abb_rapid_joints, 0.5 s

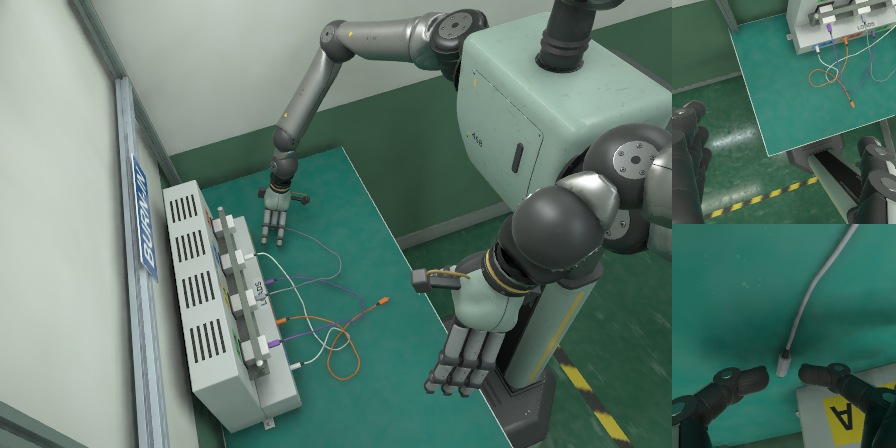R joints 65 63 -112 81 -25 -12 32, 529 -478 23, 35 -3 -94, 27 96 7, 22, tips 0 -21 128, 23 102 129, 0 19 130, -23 100 131. L joints 10 120 30 141 -65 36 -127, 378 268 546, 32 -17 -93, -36 -93 5, 126, tips 0 76 145, 23 -74 147, 0 -74 147, -23 -74 147. Torso joints 890. Base. Camera 555 506 1110, -15 -63 -76, -94 33 -10
T_ROB_R: MoveAbsJ [65.4,62.8,-112.4,80.8,-25.5,-12.3,32.0], vmax, fine, tool0;
T_ROB_R: g_MoveTo 22.2;
T_ROB_R: Set_thumb [0.0,-20.9,128.4];
T_ROB_R: Set_index [23.0,102.4,129.1];
T_ROB_R: Set_middle [0.0,19.0,130.5];
T_ROB_R: Set_ring [-23.0,100.3,131.3];
T_ROB_L: MoveAbsJ [9.7,120.1,29.7,141.1,-64.6,35.8,-127.0], vmax, fine, tool0;
T_ROB_L: g_MoveTo 126.1;
T_ROB_L: Set_thumb [0.0,75.8,144.9];
T_ROB_L: Set_index [23.0,-74.1,146.5];
T_ROB_L: Set_middle [0.0,-74.1,146.5];
T_ROB_L: Set_ring [-23.0,-74.1,146.5];
Set_torso [890.2];
Set_base [0.0,0.0,0.0];

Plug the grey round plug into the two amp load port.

T_ROB_R: MoveAbsJ [63.4,58.5,-113.5,74.4,-22.7,-9.3,30.9], vmax, fine, tool0;
T_ROB_R: g_MoveTo 9.4;
T_ROB_R: Set_thumb [0.0,-15.9,128.4];
T_ROB_R: Set_index [23.0,102.5,129.0];
T_ROB_R: Set_middle [0.0,10.6,130.5];
T_ROB_R: Set_ring [-23.0,102.3,129.3];
T_ROB_L: MoveAbsJ [9.6,120.3,29.8,140.9,-64.5,35.8,-127.1], vmax, fine, tool0;
